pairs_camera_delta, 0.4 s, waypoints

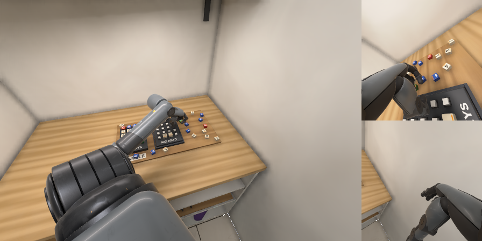R 340 59 231, 0 74 67, 77 -43 47, 96, tips 17 -13 122, 29 106 123, 6 107 125, -18 107 121. L -15 23 797, -1 70 72, -79 43 -43, 14, tips 17 -25 107, 26 -68 109, 6 -44 74, -13 -40 65. Base. Head 50 42. Camera 607, 0 -75 -67

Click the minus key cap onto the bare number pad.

R: position x=+0 y=+0 z=+0 | L: position x=+53 y=+13 z=+5 rotation rx=-3.9 ry=-3.3 rz=-3.2 grip=-1 thumb thumb_x=+0 thumb_y=+0 thumb_z=+0 index index_x=+0 index_y=+1 index_z=+0 middle middle_x=+0 middle_y=+0 middle_z=+1 ring ring_x=+0 ring_y=+0 ring_z=+1 | base forward=+0 left=+0 turn_left=+0.0
